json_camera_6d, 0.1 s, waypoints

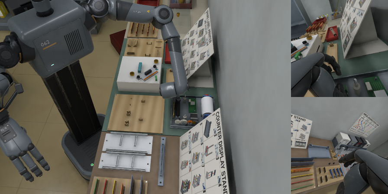R -322 167 723, 5 63 77, 65 56 -51, 96, tips 17 -13 122, 29 106 123, 6 107 125, -18 107 121. L 179 -5 1393, 39 56 73, 17 73 -66, 9, tips 20 -29 104, 26 -65 109, 6 -44 75, -13 -40 67. Base. Camera 1125, -5 -63 -77
{"right": {"position": [-0.322, 0.167, 0.723], "rotation": [0.756, -0.529, 0.385, 0.652, 0.564, -0.506], "gripper": 0.096, "thumb": [0.017, -0.013, 0.122], "index": [0.029, 0.106, 0.123], "middle": [0.006, 0.107, 0.125], "ring": [-0.018, 0.107, 0.121]}, "left": {"position": [0.179, -0.005, 1.393], "rotation": [0.905, -0.379, -0.193, 0.168, 0.734, -0.658], "gripper": 0.009, "thumb": [0.020, -0.029, 0.104], "index": [0.026, -0.065, 0.109], "middle": [0.006, -0.044, 0.075], "ring": [-0.013, -0.040, 0.067]}, "base": [0.000, 0.000, 0.000]}

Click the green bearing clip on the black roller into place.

{"right": {"position": [-0.318, 0.166, 0.723], "rotation": [0.757, -0.527, 0.388, 0.652, 0.566, -0.505], "gripper": 0.096, "thumb": [0.017, -0.013, 0.122], "index": [0.029, 0.106, 0.124], "middle": [0.006, 0.107, 0.125], "ring": [-0.018, 0.107, 0.121]}, "left": {"position": [0.179, -0.004, 1.396], "rotation": [0.905, -0.381, -0.190, 0.179, 0.745, -0.642], "gripper": 0.012, "thumb": [0.018, -0.027, 0.108], "index": [0.026, -0.064, 0.109], "middle": [0.006, -0.043, 0.074], "ring": [-0.013, -0.040, 0.066]}, "base": [0.000, 0.000, 0.000]}
